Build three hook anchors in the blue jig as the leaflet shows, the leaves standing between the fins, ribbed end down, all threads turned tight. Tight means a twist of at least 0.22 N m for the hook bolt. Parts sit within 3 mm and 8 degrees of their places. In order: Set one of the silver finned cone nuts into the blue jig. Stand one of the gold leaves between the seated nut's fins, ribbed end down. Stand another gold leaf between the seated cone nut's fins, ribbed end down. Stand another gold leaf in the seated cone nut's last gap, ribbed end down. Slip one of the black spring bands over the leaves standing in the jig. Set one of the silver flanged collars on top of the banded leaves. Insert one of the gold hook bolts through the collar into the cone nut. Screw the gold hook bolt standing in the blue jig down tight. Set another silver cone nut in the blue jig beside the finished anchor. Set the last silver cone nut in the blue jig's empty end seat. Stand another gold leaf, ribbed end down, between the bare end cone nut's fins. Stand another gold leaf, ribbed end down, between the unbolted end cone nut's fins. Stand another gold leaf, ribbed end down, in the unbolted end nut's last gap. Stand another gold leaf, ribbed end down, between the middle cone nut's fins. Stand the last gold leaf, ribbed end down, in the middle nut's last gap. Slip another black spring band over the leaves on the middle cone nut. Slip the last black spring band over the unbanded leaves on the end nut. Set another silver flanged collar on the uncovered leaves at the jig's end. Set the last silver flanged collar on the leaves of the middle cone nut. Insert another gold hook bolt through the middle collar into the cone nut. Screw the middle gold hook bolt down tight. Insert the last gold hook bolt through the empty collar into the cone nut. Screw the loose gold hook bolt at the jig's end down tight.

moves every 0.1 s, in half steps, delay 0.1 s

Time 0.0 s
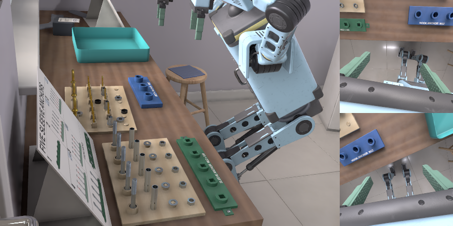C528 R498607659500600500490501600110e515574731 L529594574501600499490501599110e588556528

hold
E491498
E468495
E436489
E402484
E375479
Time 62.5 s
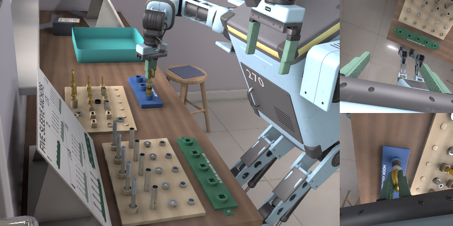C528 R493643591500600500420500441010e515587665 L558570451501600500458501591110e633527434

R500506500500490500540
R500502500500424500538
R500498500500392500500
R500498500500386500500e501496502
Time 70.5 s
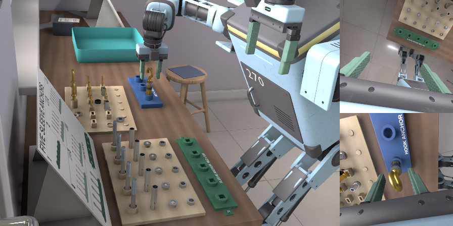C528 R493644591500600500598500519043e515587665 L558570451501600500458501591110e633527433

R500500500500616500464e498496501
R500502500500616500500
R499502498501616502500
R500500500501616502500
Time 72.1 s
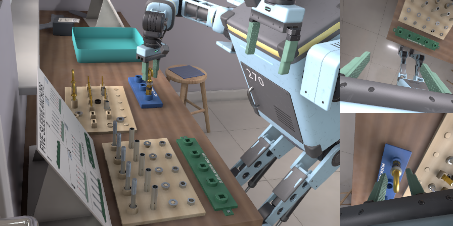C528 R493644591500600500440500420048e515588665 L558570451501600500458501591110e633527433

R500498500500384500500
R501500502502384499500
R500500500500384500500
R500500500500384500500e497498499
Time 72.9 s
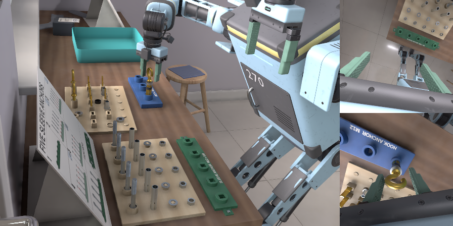C528 R493644591500600500588500452054e515587665 L558570451501600500458501591110e633527433

R500500500502384499500
R500500500500386500460
R500502500499444498460
R500500500500534500460
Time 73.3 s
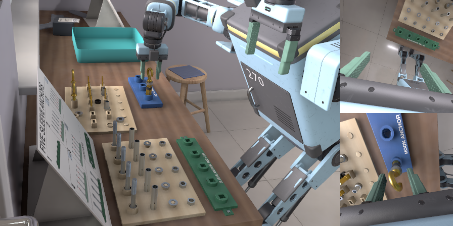C528 R493644591500600500595500530039e515587665 L558570451501600500458501591110e633527433

R500500500500596500468e498496501
R500502500500614500500
R500502500498616501500
R500502500498616501500
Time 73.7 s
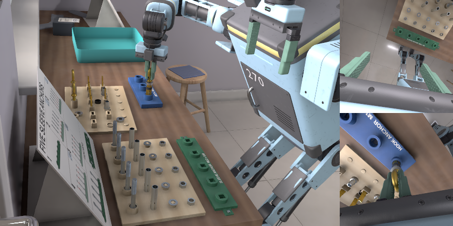C528 R493644591500600500594500465010e515587665 L558570451501600500458501591110e633527433

R500502500500616500500e498498501
R500502500500616500500
R500502500500616500500
R500502500500616500500
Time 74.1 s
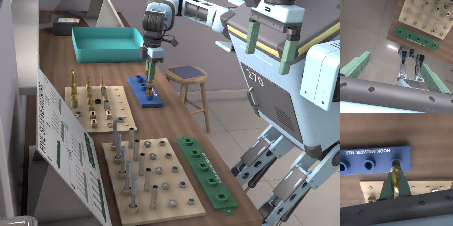C528 R493644591500600500535500406010e515587665 L558570451501600500458501591110e633527433

R500502500500616500500e500496500 Le500502500
R500502500500616500500
R500502500500616500500
R500502500500616500500
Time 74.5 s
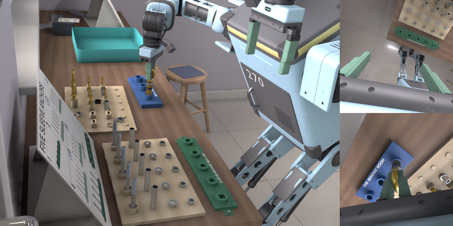C528 R493644591500600500452500412010e515587665 L558570451501600500458501591110e633527433

R500502500498606501540
R500500500500530500540e501496502
R500500500500442500540
R499498498500394500528
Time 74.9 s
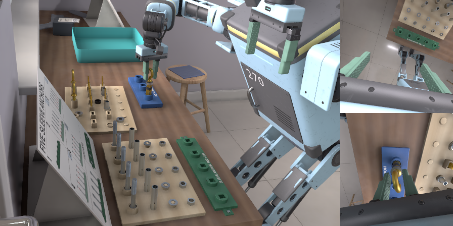C528 R493644591500600500420500440034e515587665 L558570451501600500458501591110e633527433

R502500499500384500500
R500500500500384500500e498498501
R500500500502386499500
R500498500500386500500
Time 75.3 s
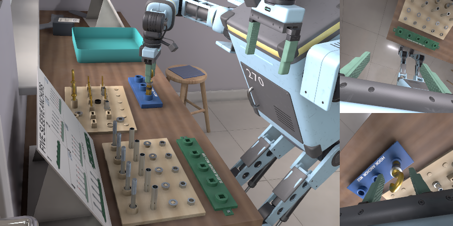C528 R493644591500600500491500400054e515587665 L558570451501600500458501591110e633527433

R500500500500384500500
R500502500500384500500e500496500 Le501500502
R500500500500384500500
R500498500500384500500
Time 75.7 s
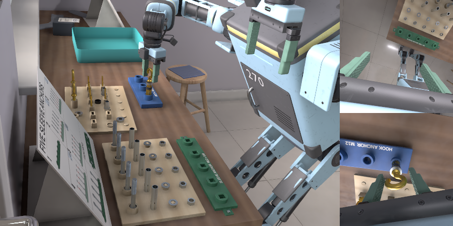C528 R493644591500600500569500428054e515587665 L558570451501600500458501591110e633527433

R501500502502384499500
R498500501502384499500
R500500500500384500500e498496501
R500500500500414500460
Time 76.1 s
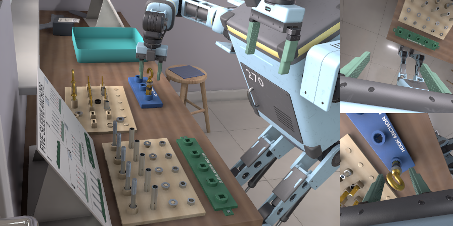C528 R493644591500600501600500506054e515588664 L558570451501600500458501591110e633527434

R500500500500498500460
R500502500500576500460
R500502500500610500468
R500502500498616501500
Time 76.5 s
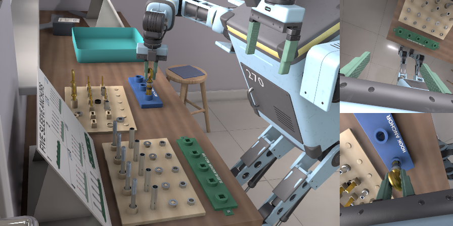C528 R493644591500600500600500494012e515587665 L558570451501600500458501591110e633527434

R500502500498616501500e501496502
R500502500500616500500
R500502500500616500500
R500502500500616500500
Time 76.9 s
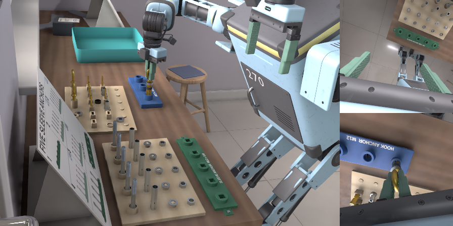C528 R493644591500600500561500421010e515587665 L558570451501600500458501591110e633527434

R500502500498616501500
R500502500498616501500e501496502
R500502500500616500500
R500500500500616500500
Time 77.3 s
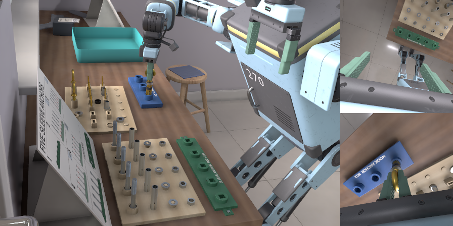C528 R493644591500600500480500402010e515587665 L558570451501600500458501591110e633527434

R500500500500616500500
R500500500500616500500
R500500500500590500500e498496501
R500500500500546500500
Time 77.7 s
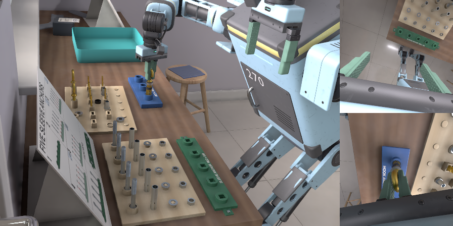C528 R493644591500600500414500449010e515588665 L558570451501600500458501591110e633527434

hold
hold
R500500500500452500540
R500500500500404500540
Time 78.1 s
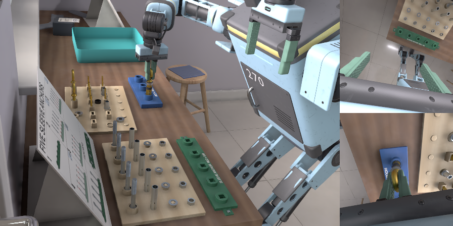C528 R493644591500600500410500456012e515587665 L558570451501600500458501591110e633527434

R500500500500386500535
R500500500500386500500e498496501
R500500500500384500500
R500498500500384500500
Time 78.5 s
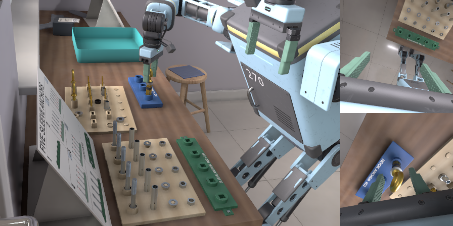C528 R493644591500600500472500404054e515587665 L558570451501600500458501591110e633527434

R500500500502384499500
R500500500500384500500
R500500500500384500500e501496502
R500500500500384500500
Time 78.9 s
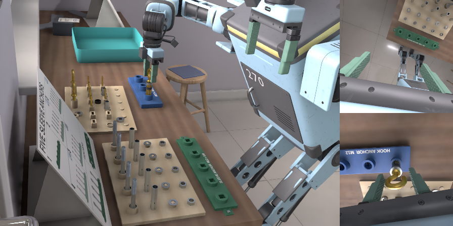C528 R493644591500600500555500416054e515588665 L558570451501600500458501591110e633527434

R500500500500384500500
R500502500502384499500
R500500500500386500500
R500500500500386500500e500494500 Le500502500
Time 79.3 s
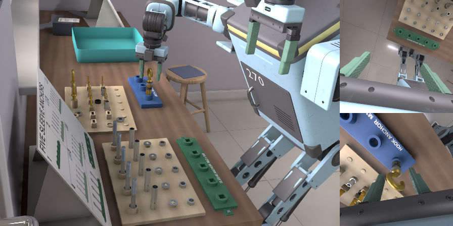C528 R493644591500600500599500486054e515588665 L558570451501600500458501591110e633526433

R500500500500420500460
R500500500500506500460
R500500500500582500460
R500500500500612500468
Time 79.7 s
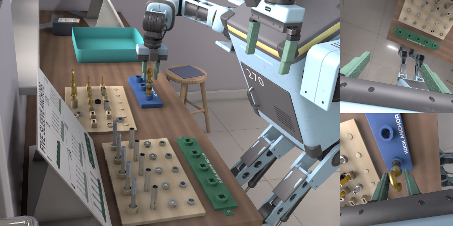C528 R493644591500600500599500513025e515587665 L558570451501600500458501591110e633527433

R500502500500616500500
R500502500500616500500
R500502500498616501500e501496502
R500502500498616501500
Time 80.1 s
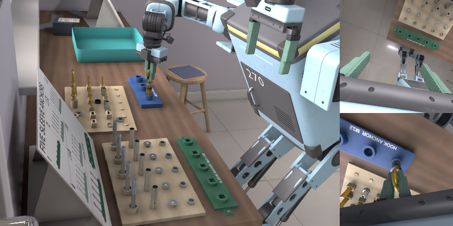C528 R493644591500600500575500434010e515588664 L558570451501600500458501591110e633527434

R500502500500616500500
R500502500500616500500
R502502499500616500500
R502502499498616501500e501496502
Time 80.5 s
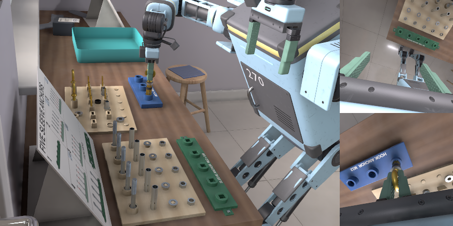C528 R493645591500600500499500400010e515588665 L558570451501600500458501591110e633527434

R500502500498616501500
R500502500500616500500
R500502500500614500540
R500502500500556500540
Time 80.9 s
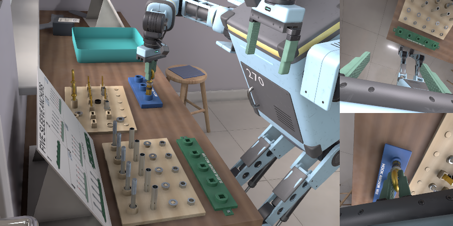C528 R493645591500600500424500435010e515587665 L558570451501600500458501591110e633527433

R500500500500464500538
R500498500500404500500e500494500 Le500502500
R500498500500386500500
R500498500500384500500
